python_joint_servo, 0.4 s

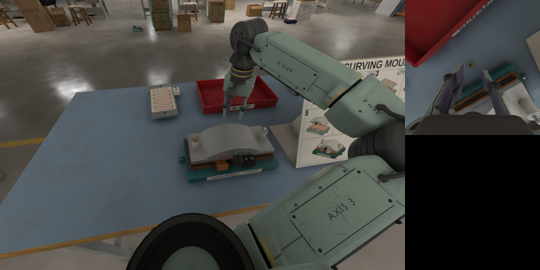R joints 81 108 -75 104 -69 99 -115, 644 -200 920, 0 0 -100, -61 -79 -1, 38. Torso joints 557. Base. Head -10 48. Camera 234 -14 1285, 66 -12 -74, -17 -98 0
arm.servo_j([1.414, 1.885, -1.314, 1.808, -1.199, 1.728, -2.015])
arm.gripper.move(0.038)
torso.move(0.557)
base.move(0.000, 0.000, 0.000)
head.move(-0.174, 0.836)

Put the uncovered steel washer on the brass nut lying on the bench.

arm.servo_j([1.565, 1.953, -1.160, 1.814, -1.079, 1.841, -2.081])
